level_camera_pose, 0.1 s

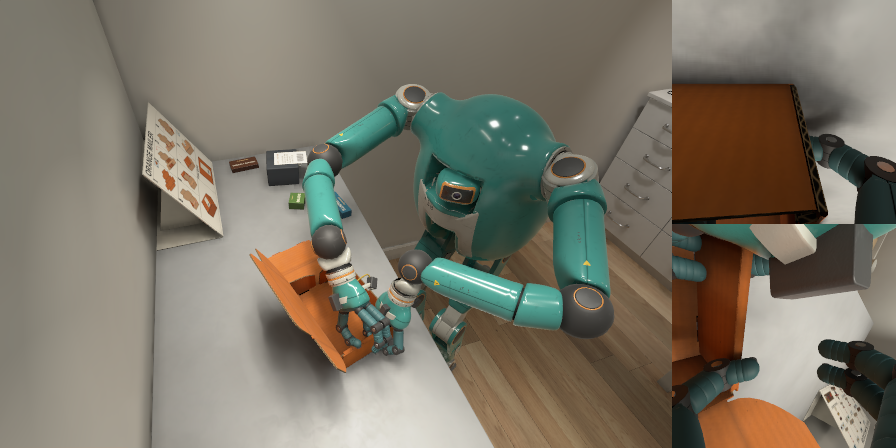R 77 730 417, 35 69 -63, 60 -69 -42, 47, tips 0 -29 130, 12 36 136, -12 36 136. L 108 822 477, -28 93 -22, 55 -3 -83, 5, tips 0 13 128, 12 -9 128, -12 -8 128. Base. Camera 831, 1 68 74, 100 -2 0
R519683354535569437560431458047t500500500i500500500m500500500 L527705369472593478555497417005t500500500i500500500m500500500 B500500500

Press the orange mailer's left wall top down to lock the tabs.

R519688354537569438558430458076t500471505 L527707369472593478555496416000t500493498i500505499m500507497
